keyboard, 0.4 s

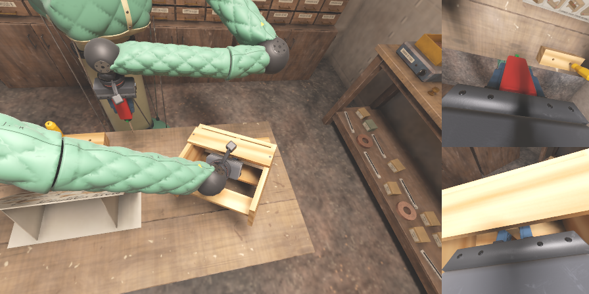R 132 666 361, 43 60 68, 90 -22 -38, 16. L -256 607 492, 0 100 0, -98 0 -18, 42. Base. Camera 868, 11 85 51, 99 -13 0

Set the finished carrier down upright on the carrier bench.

R> a13 r67 s30 k17 q9 l17 x15 L> a108 f10 s13 x10
